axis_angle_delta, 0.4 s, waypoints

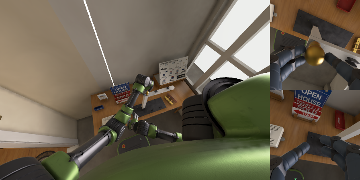R 318 -72 1034, 73 -14 -67, 18 -90 39, 20, tips 0 -19 146, 12 17 147, -12 18 147. L 446 -263 1127, -1 1 -100, 29 -96 -1, 34, tips 0 26 145, 12 -25 147, -12 -24 146. Base. Camera 97 -25 1822, 50 -18 -85, -34 -94 0

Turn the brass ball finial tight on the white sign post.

right position: 0.0 0.0 0.0; rotation: 0.99 -0.07 -0.10 0.1; gripper: 2.0; thumb: 0.0 0.0 0.0; index: 0.0 0.0 0.0; middle: 0.0 0.0 0.0
left position: -0.1 -0.1 0.0; rotation: -0.02 0.00 -1.00 19.9; gripper: 1.5; thumb: 0.0 -1.4 -0.5; index: 0.0 1.2 -0.4; middle: 0.0 1.0 -0.3
base: 0.0 0.0 0.0
